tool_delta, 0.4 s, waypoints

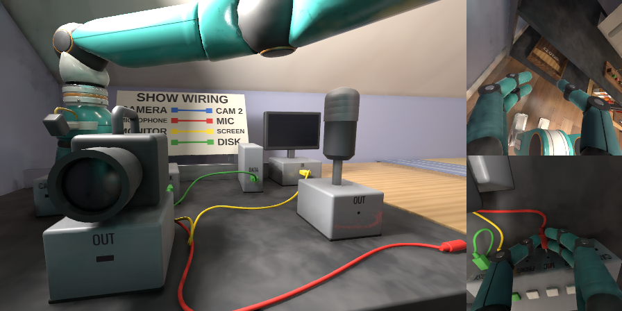R -239 110 350, -1 100 0, -99 -1 -14, 7, tips 0 -13 145, 12 9 146, -12 12 146. L -272 390 -39, -7 72 70, 73 -44 52, 40, tips 0 29 145, 12 -28 146, -12 -28 146. Base. Camera 938, 0 12 99, 100 0 0

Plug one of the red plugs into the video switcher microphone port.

R497501497500500500493t500507497i500493497m500495499 L500500500500500500499t500500499i500500500m500500500 B500500500
